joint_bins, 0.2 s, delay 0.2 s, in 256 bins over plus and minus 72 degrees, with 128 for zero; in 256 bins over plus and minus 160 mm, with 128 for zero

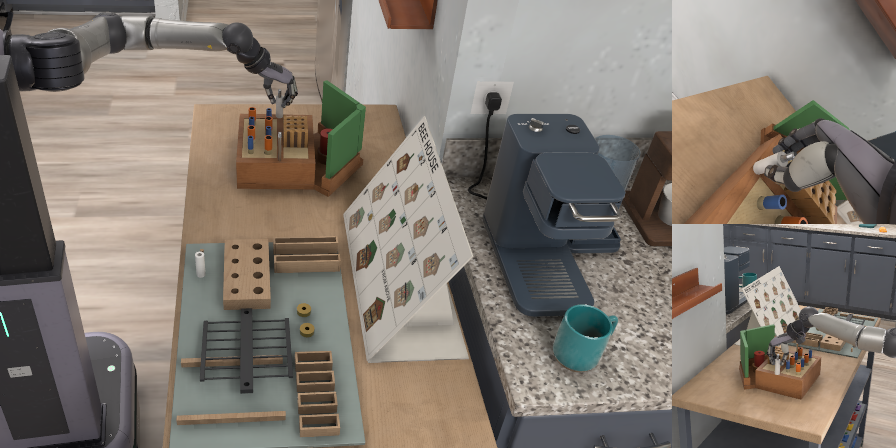R joints 75 12 -89 100 120 -60 -22, 268 -631 944, 5 -1 -100, -3 -100 1, 15, tips 13 25 104, 18 52 106, 4 52 105, -10 46 102. Torso joints 800. Base. Camera -1289 -403 1897, 74 -19 -65, -19 -98 6

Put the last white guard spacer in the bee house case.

128 128 128 128 128 128 128 84 128 129 128 127 127 127 128 128 128 128 129 128 128 128 128 128
